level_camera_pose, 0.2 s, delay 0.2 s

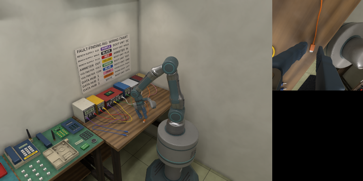R 65 1043 1311, 32 94 -12, 88 -34 -33, 32. Base. Camera 1087, -1 51 86, 100 1 0
R516761578532594488588466467032 B500500500

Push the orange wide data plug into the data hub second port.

R517763578532594488588466468017
